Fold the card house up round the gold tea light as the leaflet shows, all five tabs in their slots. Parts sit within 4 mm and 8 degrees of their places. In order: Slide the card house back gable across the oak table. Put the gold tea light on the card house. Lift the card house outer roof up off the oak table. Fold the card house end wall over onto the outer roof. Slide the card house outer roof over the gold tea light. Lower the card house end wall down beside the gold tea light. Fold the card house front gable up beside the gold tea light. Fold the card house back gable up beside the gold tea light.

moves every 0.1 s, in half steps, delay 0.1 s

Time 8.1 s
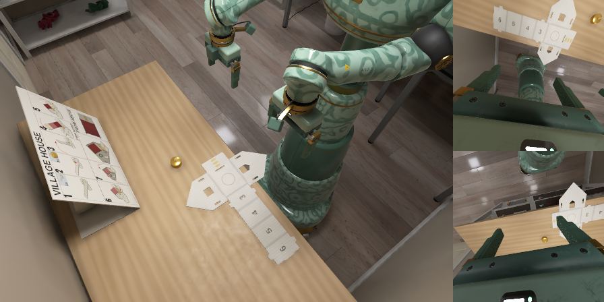C559 R497671423499600500560500420110e550609472 L537654353499600501441499581110e606606376

hold
E491490
E470465
E444436
E427416
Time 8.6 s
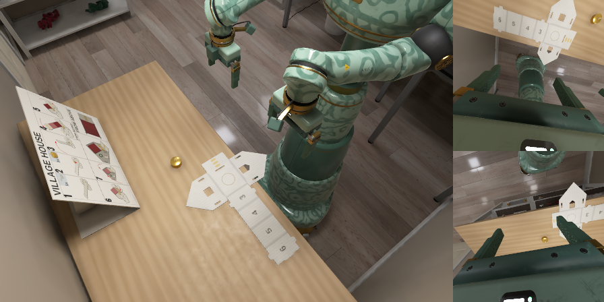C559 R497671423499600500559500420110e550609472 L537654353499600501441499581110e606606376

E428416
E448439
hold
hold
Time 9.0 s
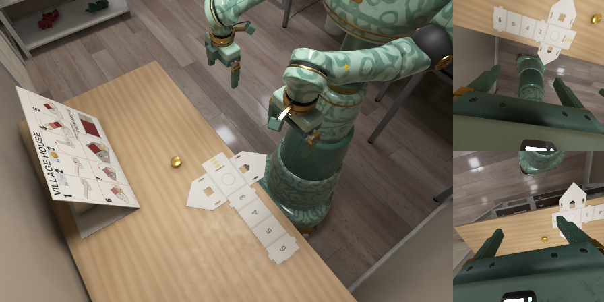C559 R497671423499600500559500420110e550609472 L537654353499600501441499581110e606606376

hold
hold
hold
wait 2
Le503500488
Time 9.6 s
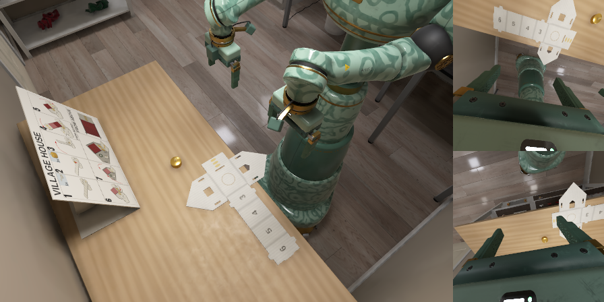C559 R497671423499600500559500420110e550609472 L537654353499600501441499581110e606606376

Le508500473
Le510500467
hold
hold
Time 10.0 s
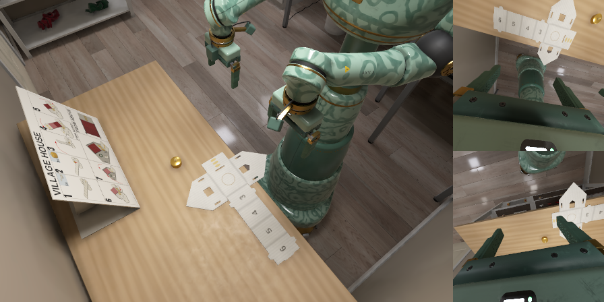C559 R497671423499600500559500420110e550609472 L537654353499600500441499581110e607606371

hold
hold
B503501504
B508502513
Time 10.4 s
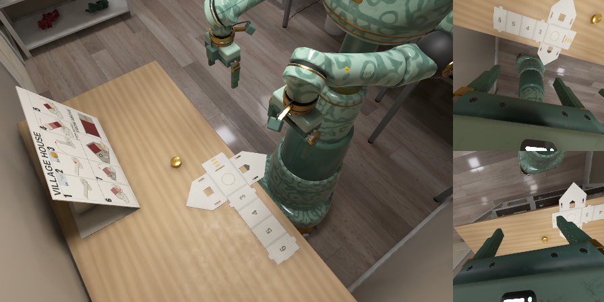C559 R497671422499600500560500420110e550609472 L537654353499600500441499581110e607606371

B513504524
B518506533
B523508539
B525509543
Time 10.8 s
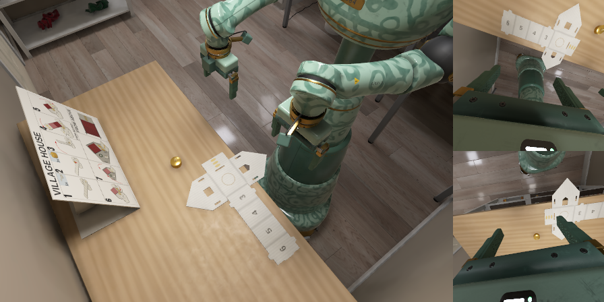C559 R494671406499600499567500426110e542609460 L540654340499600500433499575110e608606365

B525508544
B524508542
B521507536
B516505528
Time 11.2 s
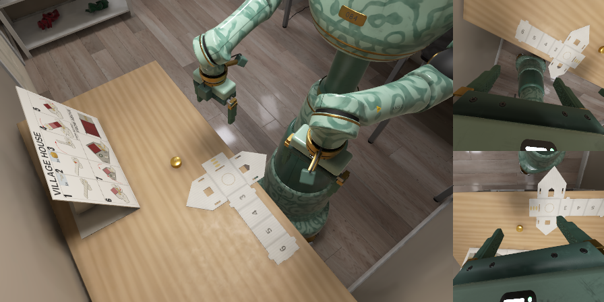C559 R492671383500600500576500435110e533609443 L546654324499600501425499566110e611606357

B511503518
B505502508
hold
hold
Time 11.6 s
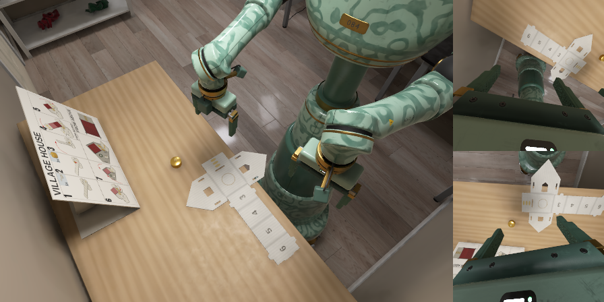C559 R492671377500600500578500438110e531609439 L548654320499600501422499563110e612606355

hold
hold
hold
R439506480479502519500 L483466492483510537500
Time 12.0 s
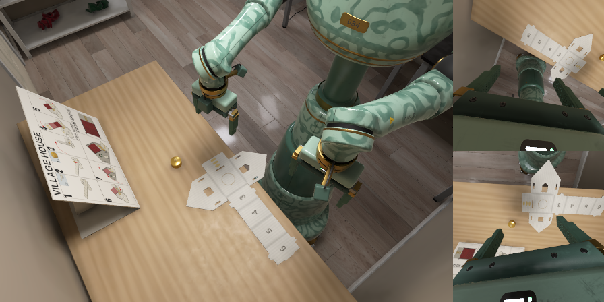C559 R492671377500600500578500437110e531609439 L548654320499600500422499563110e612606356

R378512463459504539500 L469428491465520575500
R359512461452502546500 L468412495460526585500
R359506458451502548460 L468408495460526581460
R369498456452500546460 L468400495465526569460
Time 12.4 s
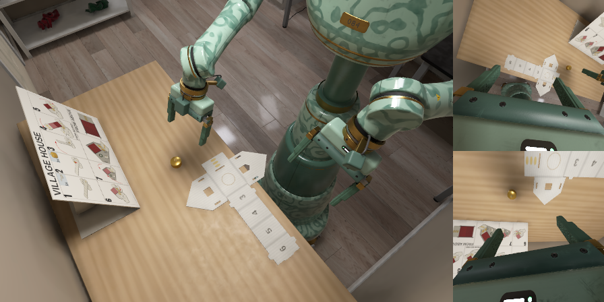C559 R464674369469590469576503435109e518608446 L542636318444580480441479578099e638608355

R384486453454494545460 L469394493469528555460
R403462448455486543489 L471388492475528528480
R427434441455476543500 L475384493481528505500
R452408436458464543500 L478386495488526483500
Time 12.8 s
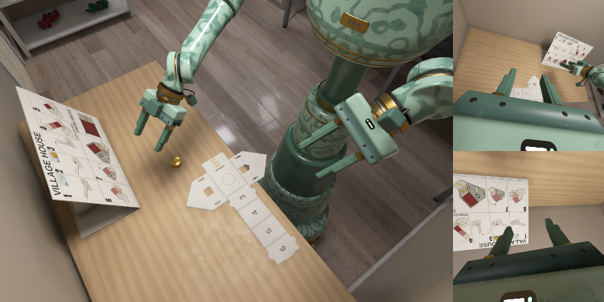C559 R443666357450561438581507441067e508604446 L536612317423561481464484592050e644604345

R474388430462456541500 L480390497491524467500
R486374425463452542500 L481386495491524457500
R496372425465450541500 L483388492492524455500
R507378431469448539500 L491426492494516472500
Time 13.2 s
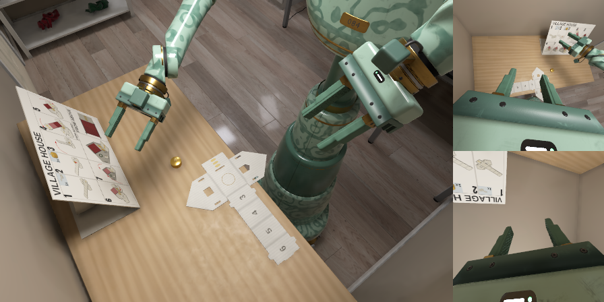C559 R440640341463526411592521468067e492595447 L532588316440579489479498598050e622590321

R519384441474446538500 L498472496
R544390451483438540500
R570398461492430542500
R593412474505420542500
